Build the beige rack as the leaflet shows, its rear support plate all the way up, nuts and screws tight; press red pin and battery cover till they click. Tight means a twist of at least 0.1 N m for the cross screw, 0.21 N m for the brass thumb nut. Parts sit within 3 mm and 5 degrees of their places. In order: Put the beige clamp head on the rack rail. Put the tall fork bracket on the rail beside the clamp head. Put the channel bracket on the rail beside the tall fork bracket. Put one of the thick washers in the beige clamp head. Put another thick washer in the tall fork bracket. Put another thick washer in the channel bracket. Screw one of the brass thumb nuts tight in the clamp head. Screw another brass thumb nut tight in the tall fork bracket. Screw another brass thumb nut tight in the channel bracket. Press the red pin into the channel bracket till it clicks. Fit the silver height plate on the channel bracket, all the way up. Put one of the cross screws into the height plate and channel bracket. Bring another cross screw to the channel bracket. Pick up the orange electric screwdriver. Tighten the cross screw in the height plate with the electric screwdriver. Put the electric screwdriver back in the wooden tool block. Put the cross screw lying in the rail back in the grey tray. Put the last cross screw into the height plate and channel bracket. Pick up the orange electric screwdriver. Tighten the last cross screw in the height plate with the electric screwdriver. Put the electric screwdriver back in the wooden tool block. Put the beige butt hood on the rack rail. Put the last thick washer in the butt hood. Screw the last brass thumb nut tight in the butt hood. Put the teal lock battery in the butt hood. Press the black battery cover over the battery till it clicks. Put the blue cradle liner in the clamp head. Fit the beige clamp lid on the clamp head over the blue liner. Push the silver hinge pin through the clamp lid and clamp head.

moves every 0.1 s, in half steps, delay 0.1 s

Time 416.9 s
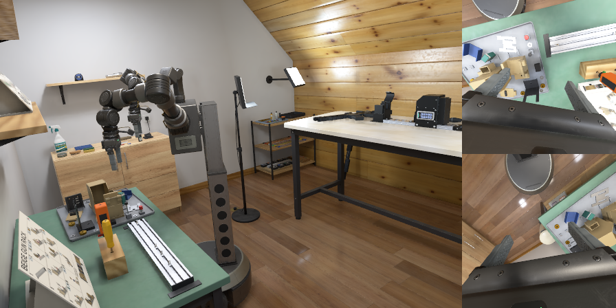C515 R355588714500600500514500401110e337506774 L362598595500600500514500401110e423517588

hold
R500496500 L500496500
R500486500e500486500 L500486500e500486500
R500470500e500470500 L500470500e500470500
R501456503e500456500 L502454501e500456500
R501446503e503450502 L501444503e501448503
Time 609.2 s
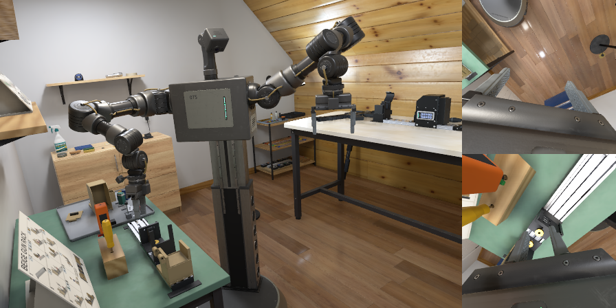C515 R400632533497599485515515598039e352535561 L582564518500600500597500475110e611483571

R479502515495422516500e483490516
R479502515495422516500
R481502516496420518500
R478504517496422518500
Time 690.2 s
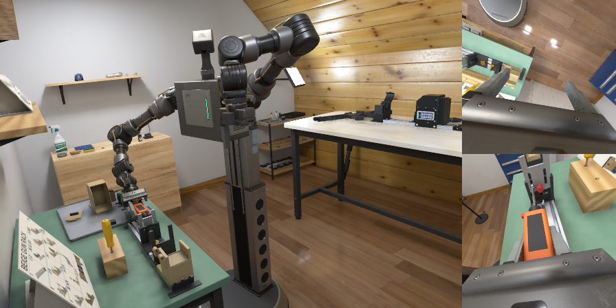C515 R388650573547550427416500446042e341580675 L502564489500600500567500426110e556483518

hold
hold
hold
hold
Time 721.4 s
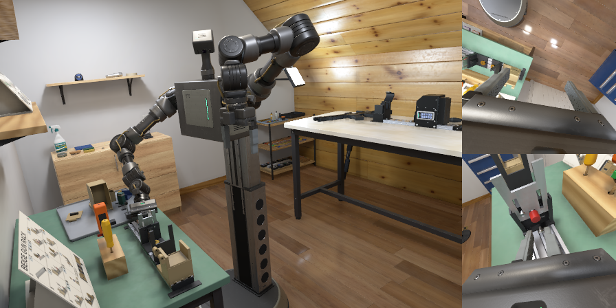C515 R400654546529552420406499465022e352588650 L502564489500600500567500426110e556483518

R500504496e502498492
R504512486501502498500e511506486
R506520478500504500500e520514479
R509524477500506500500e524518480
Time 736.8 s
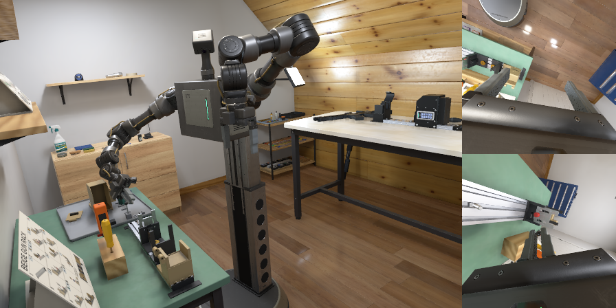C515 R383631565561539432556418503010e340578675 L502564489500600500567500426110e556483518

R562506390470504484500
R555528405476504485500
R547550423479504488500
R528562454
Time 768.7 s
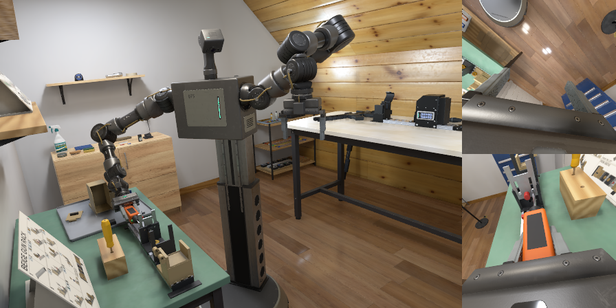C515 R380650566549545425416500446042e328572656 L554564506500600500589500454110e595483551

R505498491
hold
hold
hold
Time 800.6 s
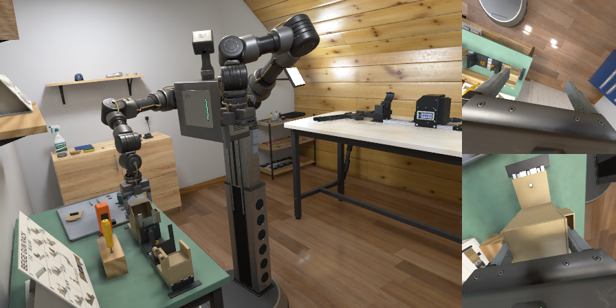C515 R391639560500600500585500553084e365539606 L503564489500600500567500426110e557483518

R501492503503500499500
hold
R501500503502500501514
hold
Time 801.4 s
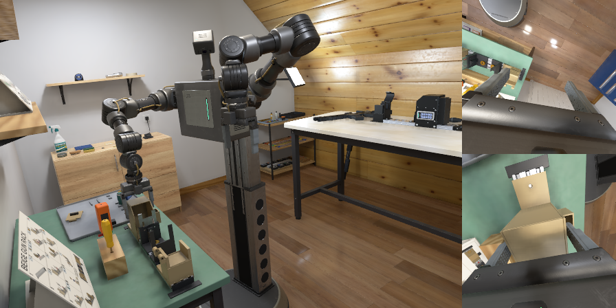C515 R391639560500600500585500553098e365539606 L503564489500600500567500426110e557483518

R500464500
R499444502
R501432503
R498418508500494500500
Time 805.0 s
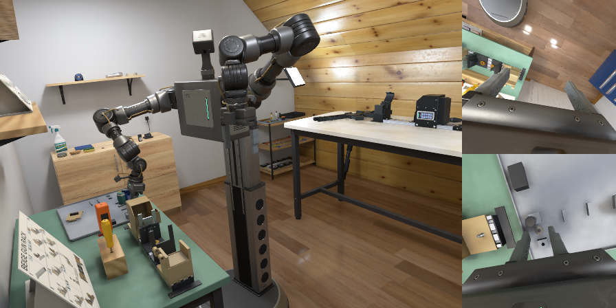C515 R366657608478597487447500585031e338553645 L503564489500600500567500426110e557483518

R500506500
R501520498
R502534497
R502542497498498499500
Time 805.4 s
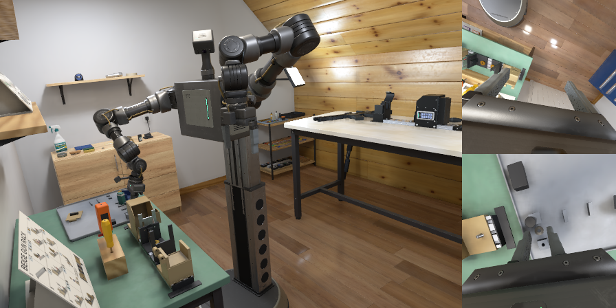C515 R366657608478597487447500585032e338554645 L503564489500600500567500426110e557483518

R499540497
R500534500
R500522500e504524509
Re502516508
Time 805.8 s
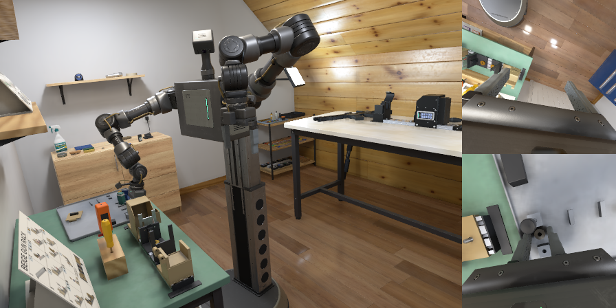C515 R366665607479597486446500584032e340560646 L503564489500600500567500426110e557483518

hold
hold
hold
R499502502500500500481
hold
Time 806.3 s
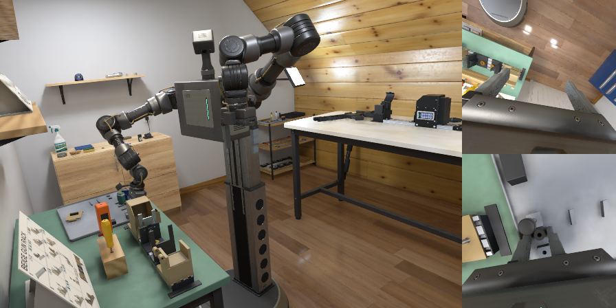C515 R366667607478597486446500584032e340562647 L503564489500600500567500426110e557483518

hold
hold
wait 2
R500494500
R500476500500502500504
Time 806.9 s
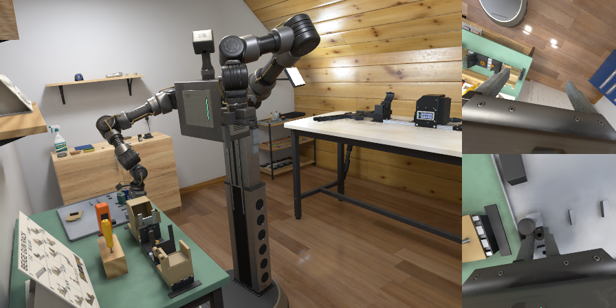C515 R366666608478597486446500584020e340562647 L503564489500600500567500426110e557483518

R500448500
R500422500500500500500
R500404500
R500394500e491414488
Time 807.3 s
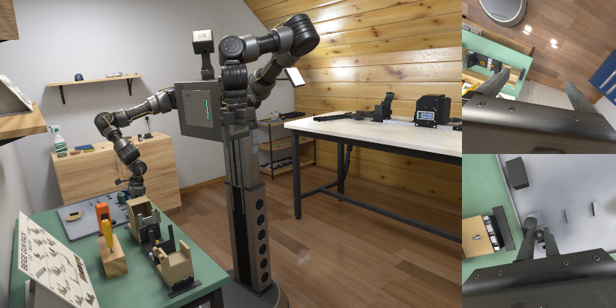C515 R366658608478597486446500584020e338556647 L503564489500600500567500426110e557483518

R503394490503488499500e494410487
R510402476504468498500e499412490
R518424459507446497500e500436493
R520450451505434496500e499458497 Le502502501
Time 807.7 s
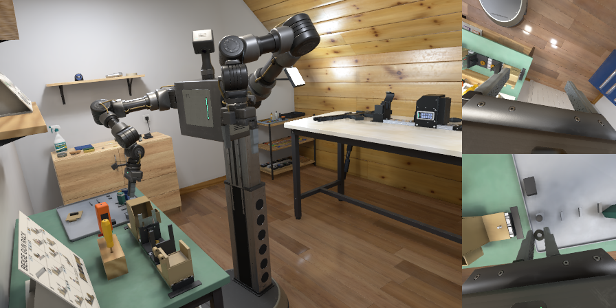C515 R366638606480597485439500579020e337540645 L503564489500600500567500426110e557483518

R522474445505428496500
R520492444502428497500
R522508445499426497500
R521526447497426498500
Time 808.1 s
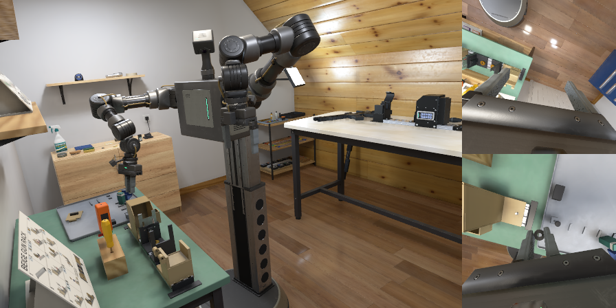C515 R371631596490598481410499544020e337534644 L503564489500600500567500426110e557483518

R521546450494430499500
R519566453493436500500
R517574461495446501500e510552483
R513564471495458501500
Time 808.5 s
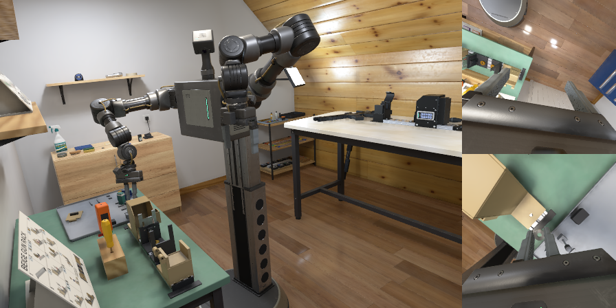C515 R375639586501597477400501499020e338542642 L503564489500600500567500426110e557483518

R509542482496474500500
R504520493497488501500
hold
hold
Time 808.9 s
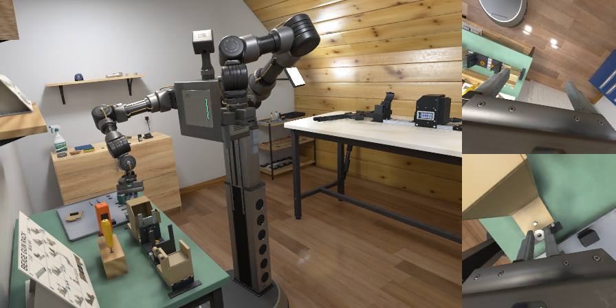C515 R376649581506597475402500479020e340548640 L503564489500600500567500426110e557483518

R500500500
R501502498
R506514490
R512528484
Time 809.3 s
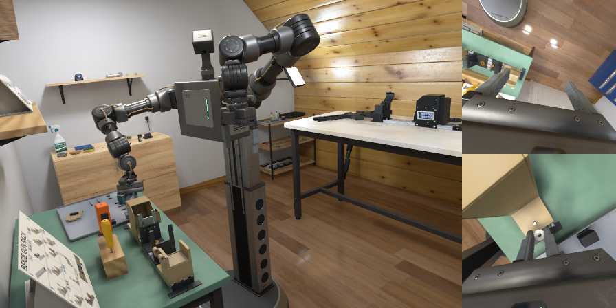C515 R376649581505597475402500479020e340548640 L503564489500600500567500426110e557483518

R516540482
R515542483
R509536489
R503526495
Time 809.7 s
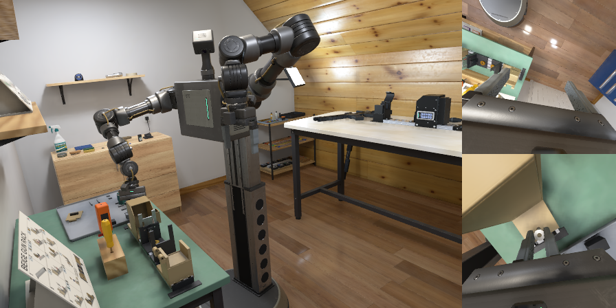C515 R379655578505597475402500479020e343554636 L503564489500600500567500426110e557483518

hold
R499506502
hold
R500500500
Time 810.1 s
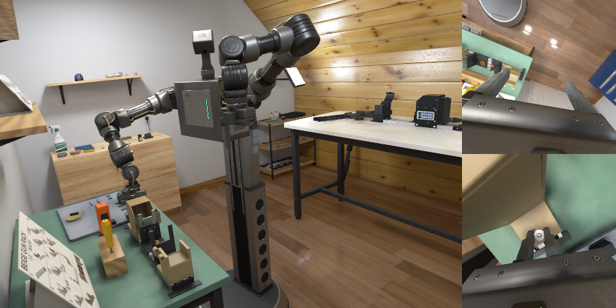C515 R379659577505597475402500479020e344556635 L503564489500600500567500426110e557483518

hold
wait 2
R498500499
hold
hold
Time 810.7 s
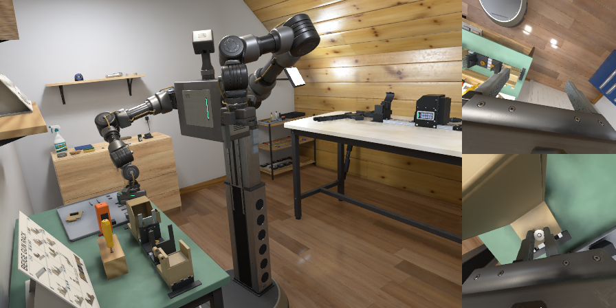C515 R379659577505597475402500479020e344556635 L503564489500600500567500426110e557483518

hold
R500508500
R500516500
hold
R500506500
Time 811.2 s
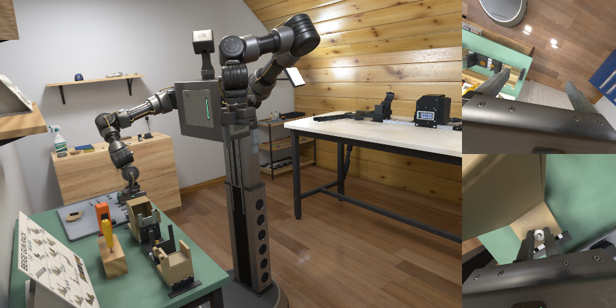C515 R379660577505597475402500479020e344557635 L503564489500600500567500426110e557483518

hold
hold
R500502500500500500511
hold
hold
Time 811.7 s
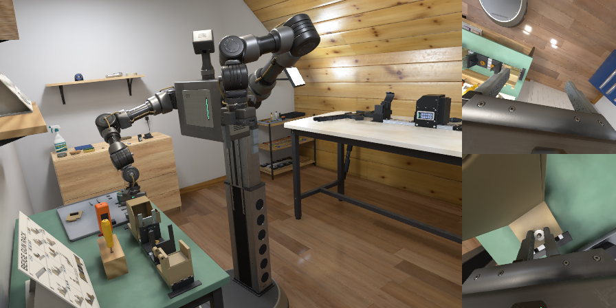C515 R379661577505597475402500479022e344558635 L503564489500600500567500426110e557483518

R500502500
R500494500
R500482500
R498468499
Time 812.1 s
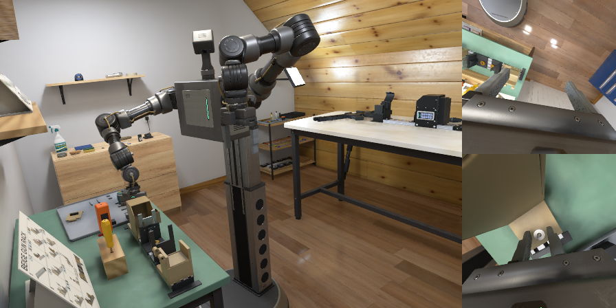C515 R379660577505597475402500479031e344558635 L503564489500600500567500426110e557483518

R500460500
R500466500
hold
hold
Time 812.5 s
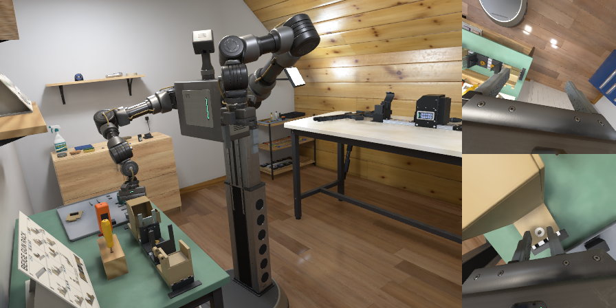C515 R379654577505597475402500479031e343553635 L503564489500600500567500426110e557483518

hold
hold
hold
R495486511500500500507
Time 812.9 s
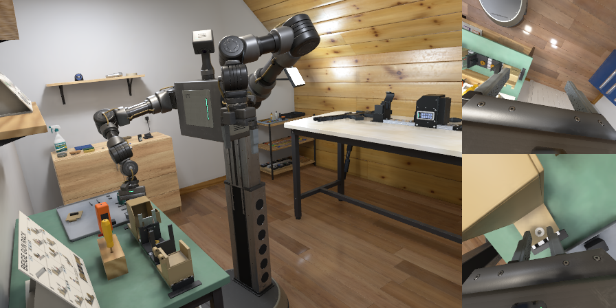C515 R379654577505597475402500479031e343553635 L503564489500600500567500426110e557483518

R490470524500502500500
R479448539500504500500
R472438553500506500500e468448553
R463434573500506500500e463440573
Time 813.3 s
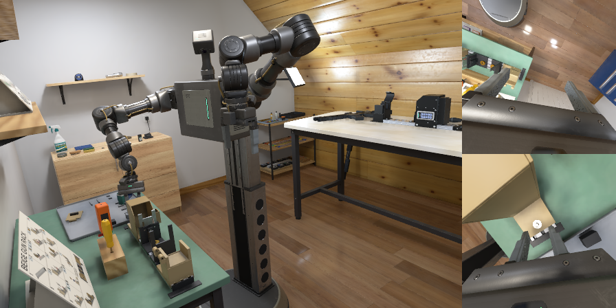C515 R377647582505597475402500480038e340549639 L503564489500600500567500426110e557483518

R457442586500506500500e462444589
R450464598501508498500
R446486605501510498500
R441500612501510498500
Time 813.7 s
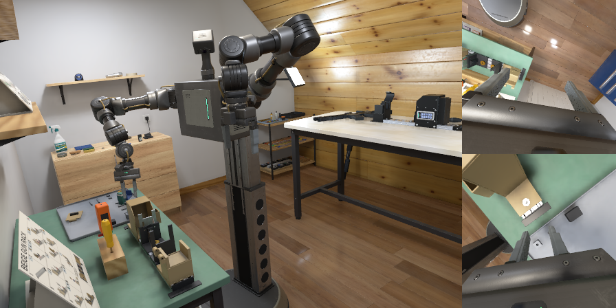C515 R368637599504597474401500485038e333539656 L503564489500600500567500426110e557483518

R441504612500510500500
R444506611502510501500
R446510612502510501500e503498633
R445510609500508500500e514494630
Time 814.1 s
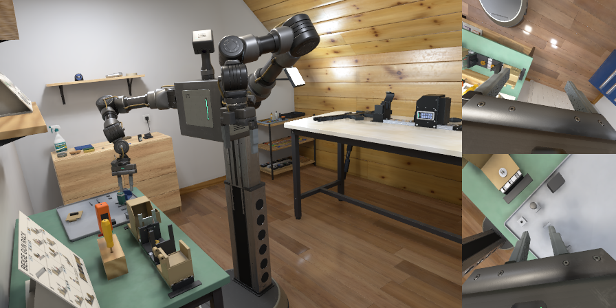C515 R357638620502597474400500492038e330539682 L503564489500600500567500426110e557483518

R443510608500510500500e524504638
R443510608500510500500e536514634
R443510608500510500500
R444512611500510500500
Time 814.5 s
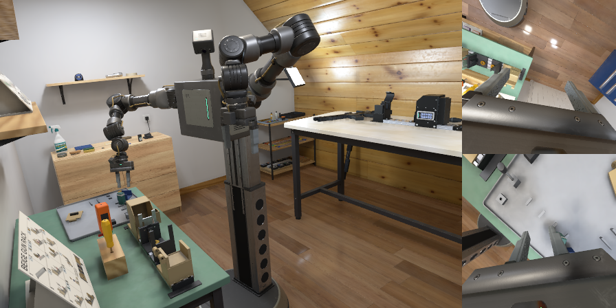C515 R346640641500597474400500498038e334540708 L503564489500600500567500426110e557483518

R443512608500510500500
R445518609502510501500
R446524605502508501500
R447536603500508500500
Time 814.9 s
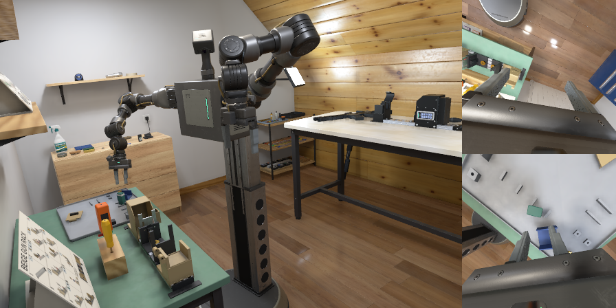C515 R336643662499597474400500505038e344540729 L503564489500600500567500426110e557483518

R449544600500510500500
R451548596500510500500
R453544589500508500500
R462536575500506500500
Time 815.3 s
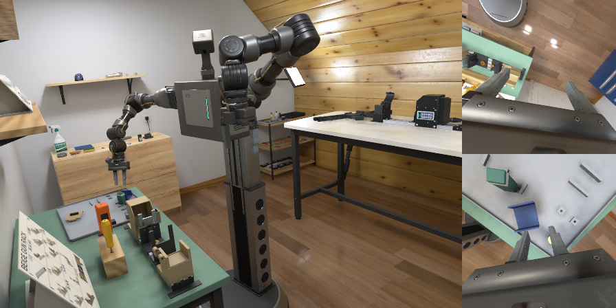C515 R326651681498597474401500510038e350542738 L503564489500600500567500426110e557483518

R473526556
R486514531
R494506513502502501500
hold
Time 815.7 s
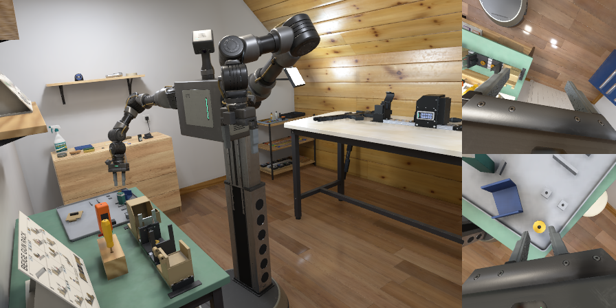C515 R321656691497597474401500512038e352542740 L503564489500600500567500426110e557483518

hold
hold
hold
R499514495497500501500
R499528490
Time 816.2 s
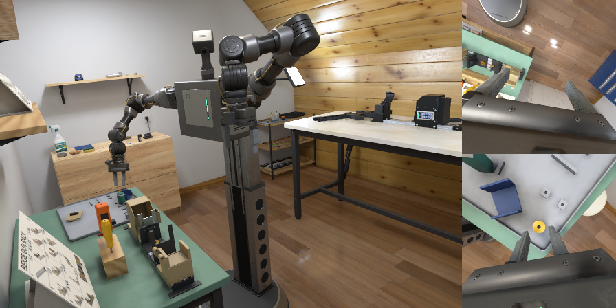C515 R321656691497597475401500513038e352542740 L503564489500600500567500426110e557483518

R501540491
R500542493
R501540498
R500530500
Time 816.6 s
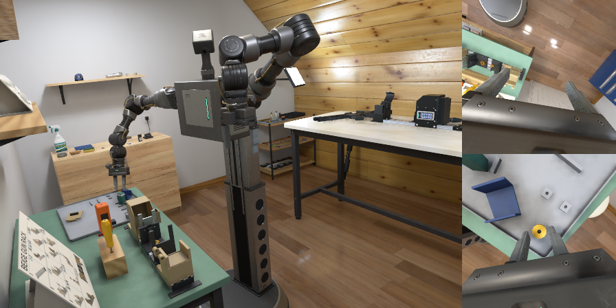C515 R321662689497596474401500513038e349545736 L503564489500600500567500426110e557483518

R499516502
hold
hold
hold
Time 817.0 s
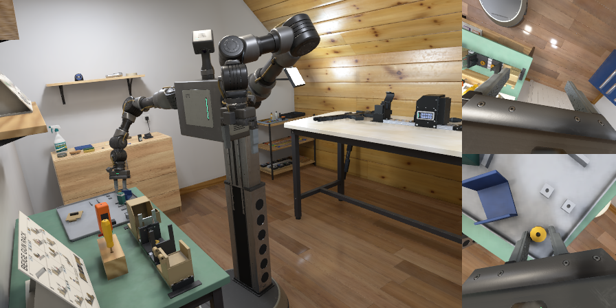C515 R321666689496596474401500513038e348547734 L503564489500600500567500426110e557483518

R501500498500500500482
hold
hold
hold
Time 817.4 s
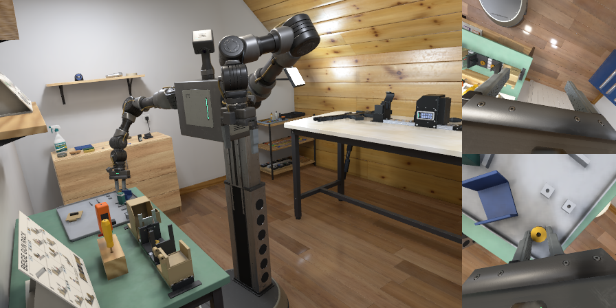C515 R321666689496596474401500513029e348547734 L503564489500600500567500426110e557483518

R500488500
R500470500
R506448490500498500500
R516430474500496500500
